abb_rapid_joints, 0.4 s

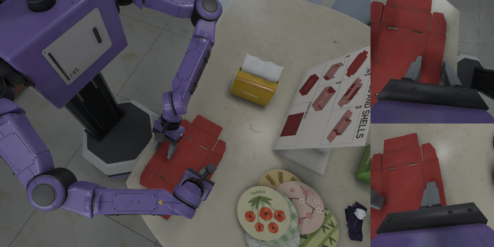R joints 62 23 112 62 76 80 -89, 601 -34 21, -3 64 -77, 100 5 1, 0. L joints 75 30 84 106 61 59 -27, 435 -52 21, 7 -50 -86, -100 -5 -5, 51. Torso joints 668. Base. Camera 642 -220 814, -23 34 -91, 82 57 1
T_ROB_R: MoveAbsJ [62.0,23.0,112.1,62.0,75.7,79.9,-89.4], vmax, fine, tool0;
T_ROB_R: g_MoveTo 0.0;
T_ROB_L: MoveAbsJ [75.2,30.3,83.8,106.2,60.5,59.1,-26.8], vmax, fine, tool0;
T_ROB_L: g_MoveTo 51.2;
Set_torso [668.2];
Set_base [0.0,0.0,0.0];

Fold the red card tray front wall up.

T_ROB_R: MoveAbsJ [61.8,22.0,111.7,60.3,75.7,79.9,-90.0], vmax, fine, tool0;
T_ROB_R: g_MoveTo 0.2;
T_ROB_L: MoveAbsJ [81.0,31.6,84.3,111.7,54.6,61.3,-22.3], vmax, fine, tool0;
T_ROB_L: g_MoveTo 50.5;
Set_base [0.1,0.0,0.0];
